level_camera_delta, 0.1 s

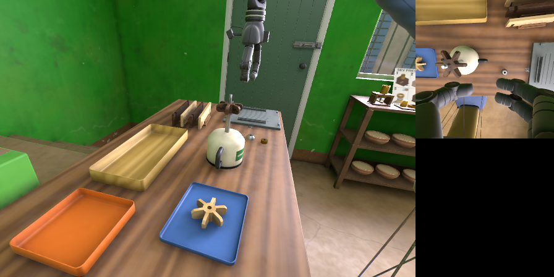R 144 118 707, 0 100 0, 35 0 94, 40, tips 0 -32 159, 15 30 160, -15 31 160. Camera 394, 2 45 89, 100 -5 0

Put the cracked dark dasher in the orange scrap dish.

R462500448500497500499t500500500i500499500m500500500
